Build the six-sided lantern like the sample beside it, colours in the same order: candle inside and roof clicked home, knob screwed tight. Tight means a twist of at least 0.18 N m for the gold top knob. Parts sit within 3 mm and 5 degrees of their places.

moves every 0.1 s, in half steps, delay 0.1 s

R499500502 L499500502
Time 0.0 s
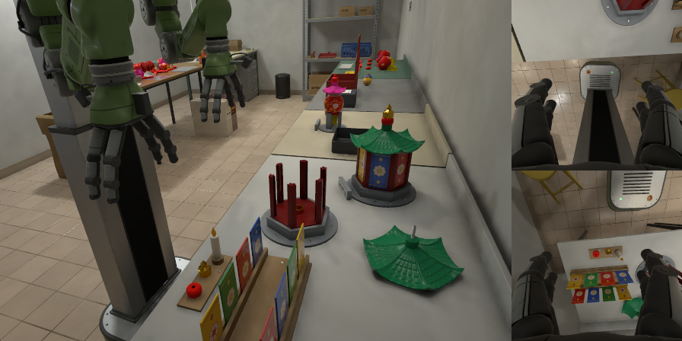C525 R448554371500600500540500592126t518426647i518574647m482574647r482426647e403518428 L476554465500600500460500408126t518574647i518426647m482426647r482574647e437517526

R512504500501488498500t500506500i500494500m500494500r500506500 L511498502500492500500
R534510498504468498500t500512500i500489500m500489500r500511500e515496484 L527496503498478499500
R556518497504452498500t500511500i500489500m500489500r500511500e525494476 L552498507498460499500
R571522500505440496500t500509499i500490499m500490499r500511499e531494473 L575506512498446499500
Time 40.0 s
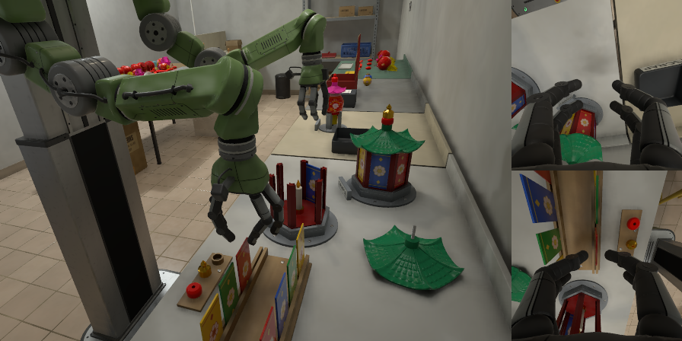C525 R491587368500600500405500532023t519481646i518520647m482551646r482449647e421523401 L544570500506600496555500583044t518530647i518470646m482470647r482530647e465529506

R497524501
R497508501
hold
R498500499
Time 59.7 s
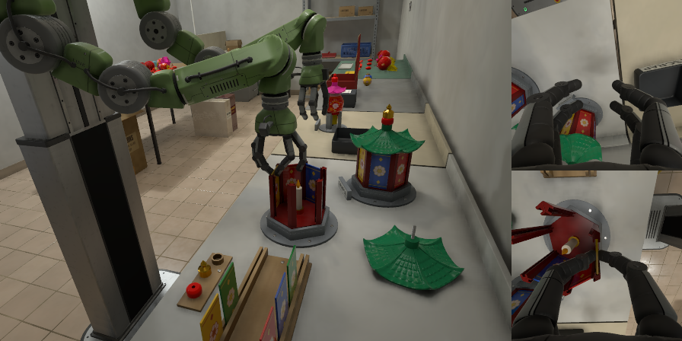C525 R509582427500600500405500532000t519494646i518507646m482551646r482449647e433527418 L544570501506600496555500583044t518530647i518470646m482470647r482530647e465529506

hold
hold
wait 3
R498498496
hold
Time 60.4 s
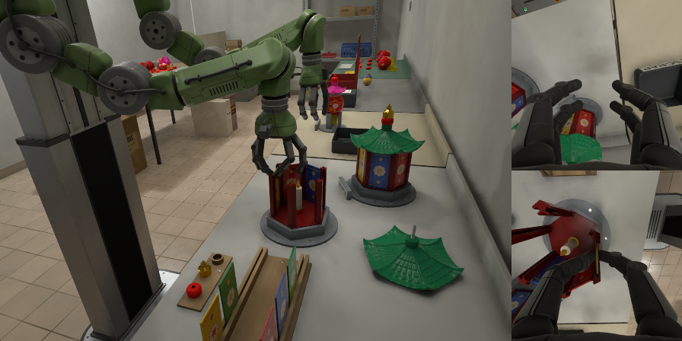C525 R509583427500600500405500532000t519494646i518507646m482551646r482449647e432527418 L544570501506600496555500583044t518530647i518470646m482470647r482530647e465529506

hold
hold
Rt500482500i500510499
Rt500483499i500509499
Rt500484497i500509498
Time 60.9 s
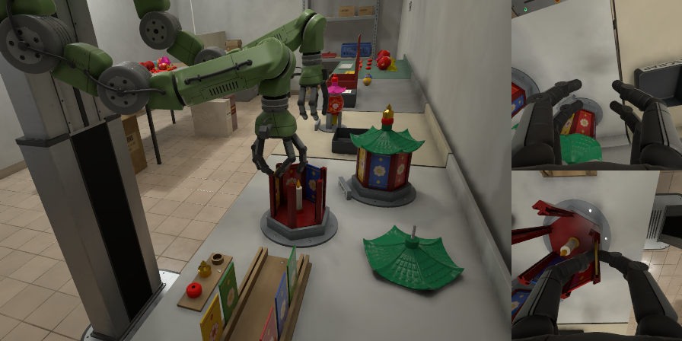C525 R509583426500600500405500532013t519483645i518512645m482551646r482449647e432527418 L544570500506600496555500583044t518530647i518470646m482470647r482530647e465529506

Rt500492500i500512500
Rt500500502i500506501
Rt500503503i500503502
hold
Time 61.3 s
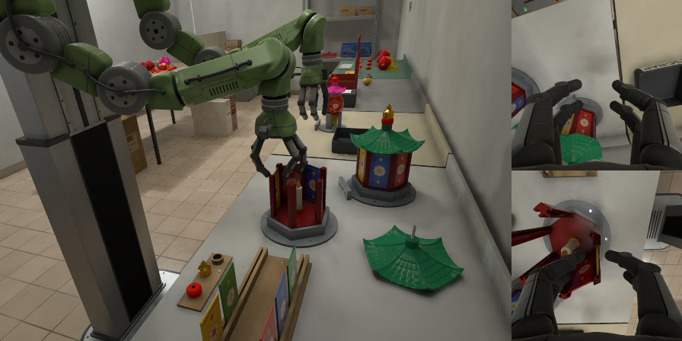C525 R509583426500600500405500532027t519478646i518521645m482551646r482449647e432527418 L544570500506600496555500583044t518530647i518470646m482470647r482530647e465529506

Rt500503500i500499501
hold
hold
R497476498
R495452492
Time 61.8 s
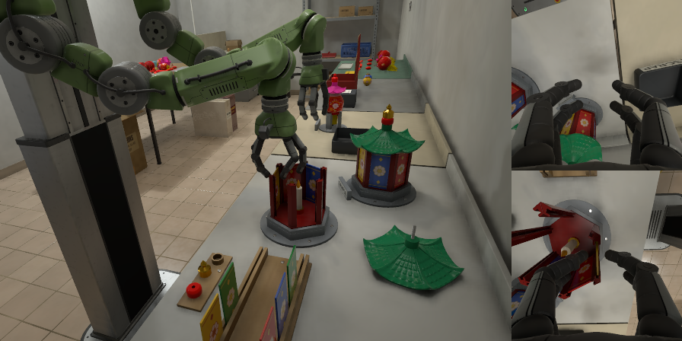C525 R509582426500600500405500532024t519480646i518520646m482551646r482449647e432526418 L544570500506600496555500583044t518530647i518470646m482470647r482530647e465529506

R490444475
R482452451
R471470415
R460492387
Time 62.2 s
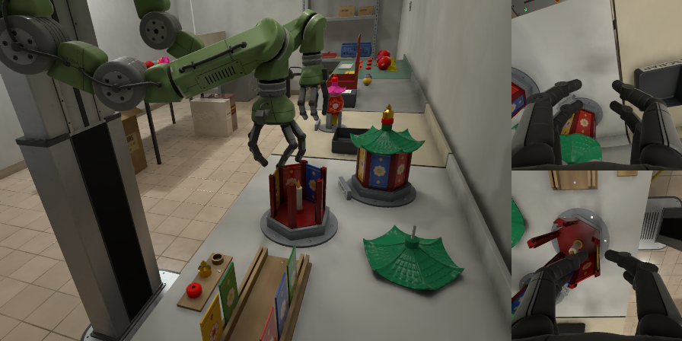C525 R507571419501600500405500532024t519480646i518520646m482551646r482449647e430524414 L544570501506600496555500583044t518530647i518470646m482470647r482530647e465529506

R455504372
R453510369
R453514369
R455514370
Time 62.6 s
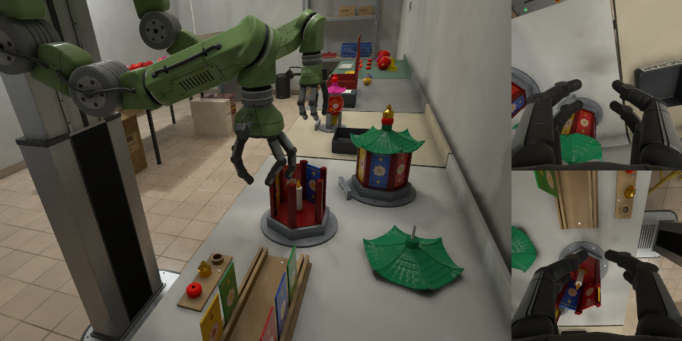C525 R498573392500600501405500532024t519480646i518520646m482551646r482449647e423525406 L543570500506600496555500583044t518530647i518470646m482470647r482530647e465529506

R456516371
R456518371497502501500
R455520370
R456520371
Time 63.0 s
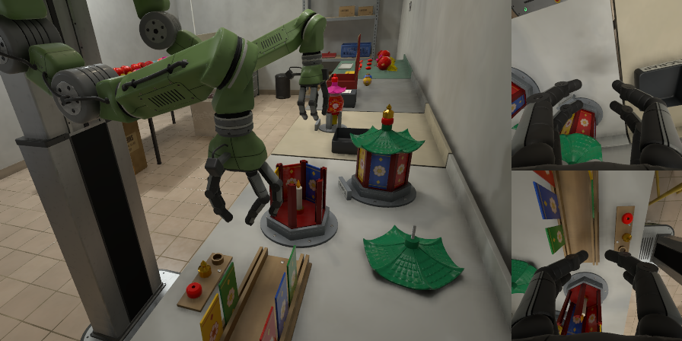C525 R487577360500600501406500533024t519480646i518520646m482551646r482449647e421525398 L543570500506600496555500583044t518530647i518470646m482470647r482530647e465529506

R460520380
R464520397
R473530426
R484540454
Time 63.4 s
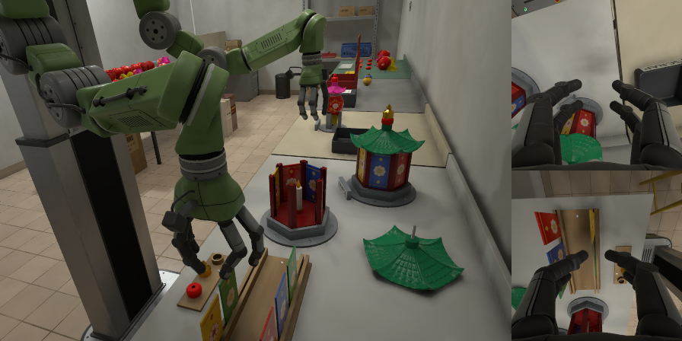C525 R480582338500600501406500533024t519480646i518520646m482551646r482449647e422525389 L543570500506600496555500583044t518530647i518470646m482470647r482530647e465529506

R492542479498500499500
R497536493
R499524502
R498510503
